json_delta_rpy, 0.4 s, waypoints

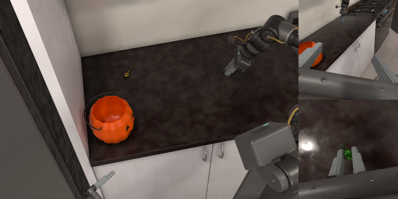R 437 -642 58, 46 20 -87, 41 -91 0, 17. L 391 105 272, -4 -96 -29, -89 16 -42, 110. Camera 52 378 1160, 40 -50 -77, -82 -57 -7

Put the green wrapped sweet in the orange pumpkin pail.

{"right": {"position": {"x": 37.5, "y": 71.6, "z": 62.8}, "rotation": {"roll": -0.2, "pitch": 1.0, "yaw": -2.8}, "grip": 0.12}, "left": {"position": {"x": 0.2, "y": 0.5, "z": -0.1}}}
